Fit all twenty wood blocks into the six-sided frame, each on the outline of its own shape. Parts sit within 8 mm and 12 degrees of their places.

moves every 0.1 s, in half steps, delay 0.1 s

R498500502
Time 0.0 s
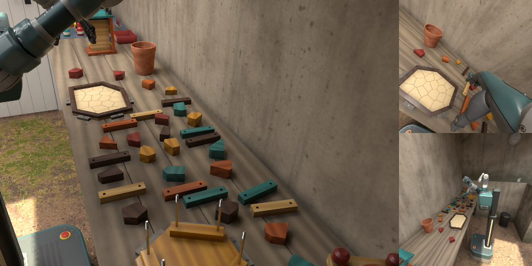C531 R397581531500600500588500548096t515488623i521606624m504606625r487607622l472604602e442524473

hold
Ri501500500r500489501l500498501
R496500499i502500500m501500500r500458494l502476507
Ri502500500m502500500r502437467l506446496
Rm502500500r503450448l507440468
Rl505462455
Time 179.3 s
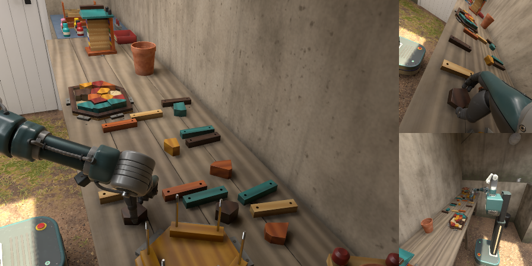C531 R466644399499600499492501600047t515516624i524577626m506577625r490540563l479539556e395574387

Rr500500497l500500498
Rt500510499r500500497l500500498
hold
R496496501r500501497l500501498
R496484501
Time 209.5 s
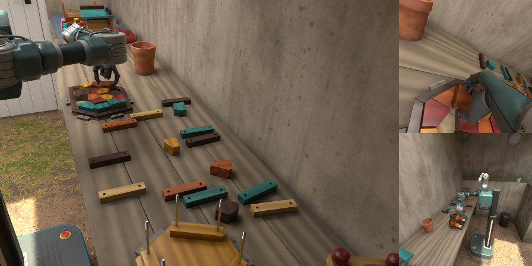C531 R409637574499600500600501501048t515512624i524578626m506573626r490542556l478542551e433578509

R492506499
R492508499
R496508497e500518498
R498508498e498524500
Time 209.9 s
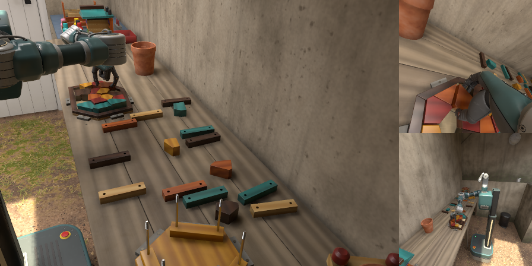C531 R407639574500600500600500501048t515512624i524578626m506573626r490542556l478542551e432580509

R498508498e498526498
R498508498
R498510498
R498508498
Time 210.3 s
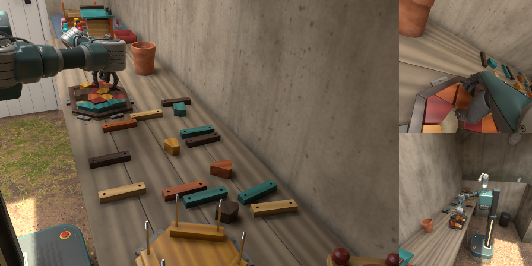C531 R407641574499600500600501501048t515512624i524578626m506573626r490542556l478542551e432584509

R498508498
R498506500
hold
hold
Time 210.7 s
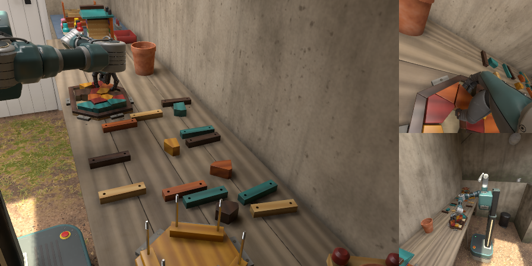C531 R407642574499600500600501501048t515512624i524578626m506573626r490542556l478542551e432584509

R500500498t500510499r500501500
Rt500505500i500497500m500498500
R498500498500498500500t500499500i500501500m500501500r500499500
R498498498r500499500
Rt500499500i500502500m500502500
Rt500498500i500502500m500502500
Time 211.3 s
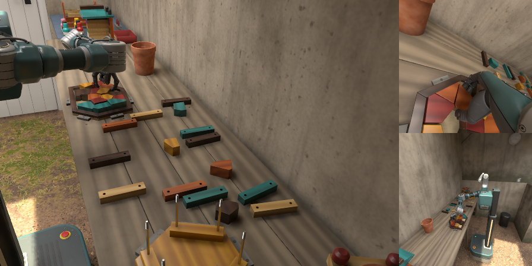C531 R407643574499600500600501502051t515511624i524579626m506575626r490542556l478541551e432584508

R498494500t500497500i500503500m500503500
R498486500i500503500m500505500r500500502l500499501
R498474498500502500500t500501500m500506500r500500504l500499503
R498460498r500501505l500499503
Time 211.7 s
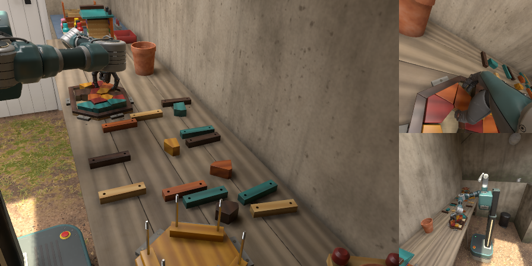C531 R407640574499600500600501502058t515508624i524582626m506580626r490541558l478541552e432583509

R498452500r500499506l501499505
R498460500t500502500r500500504
R496474499t500501500l500500503
R498488498r500500502l500500502
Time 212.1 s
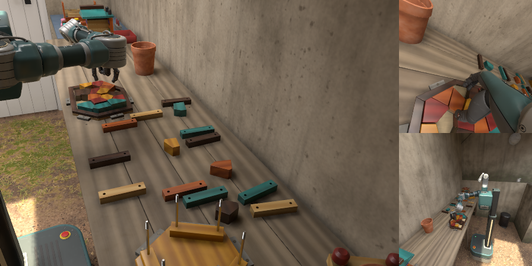C531 R407632574499600500600501501057t515511624i524583626m506582626r490541564l478540557e433580509

hold
hold
Rr500499501l501500501
B499501500
B496509500
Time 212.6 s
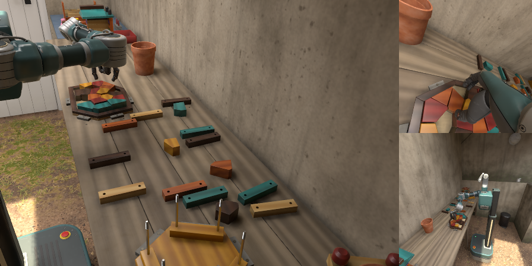C531 R407631574499600500600501501057t515511624i524583626m506582626r490540566l479539559e433580509

B491522500
B487533500
R491500506498500498500 B486535500
B489527500
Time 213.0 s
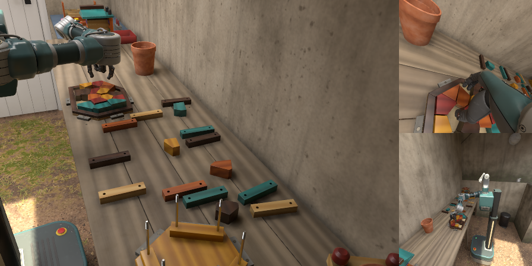C531 R397631582500600500600500501057t515511624i524583626m506582626r490540566l479540559e423580517

hold
hold
hold
hold
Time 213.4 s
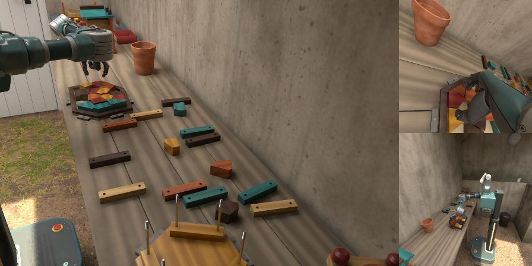C531 R396631584500600500600500501057t515511624i524583626m506582626r490540566l479540559e420580519

hold
hold
hold
hold
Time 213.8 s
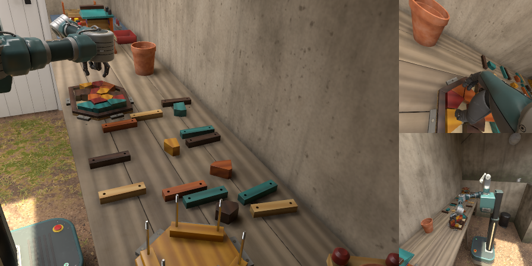C531 R395631584500600500600500501057t515511624i524583626m506582626r490540566l479540559e421580519

Rm500501500
R501500494t500494500i500506500m500506500
R507500485t500489500i500512500m500512500
R523500466
